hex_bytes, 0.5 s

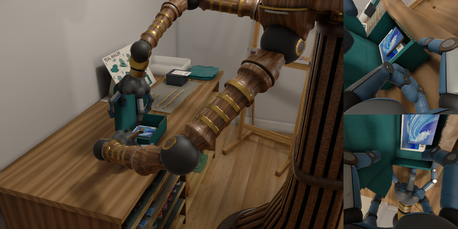R -183 620 1309, -22 97 7, 50 17 -85, 128, tips 0 -73 179, 75 0 179, 0 75 179, -79 -1 178. L -156 758 1290, 33 40 85, 93 -1 -36, 154, tips 0 66 181, -28 0 107, 0 -108 176, 16 0 138. Base. Camera 803, 0 43 90, 100 0 0

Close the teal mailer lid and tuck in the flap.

A9F7CE8C48EC74E7FB53A8007E28088008008008008008008418087FA803802803800800800491800800800800800800800800800800800800800800800
